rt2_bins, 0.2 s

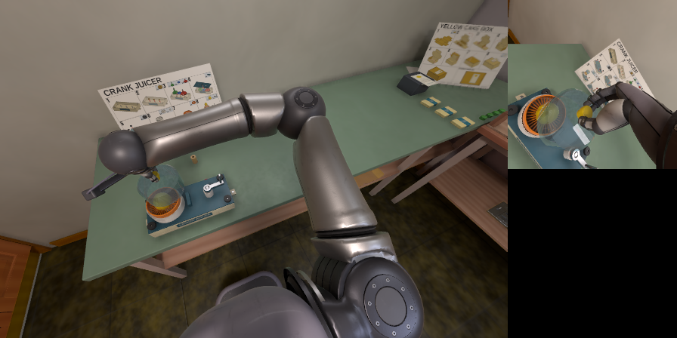R 458 119 234, 0 -1 -100, 98 19 0, 17, tips 13 23 104, 20 52 105, 5 53 105, -8 36 47. Base. Head -22 55. Camera 118 -27 631, 53 -21 -82, -37 -93 0

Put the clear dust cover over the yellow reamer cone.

0 127 141 126 129 128 135 249 128 128 128 128 128 128 128 128 128 128 128 128 128 128 128 128 128
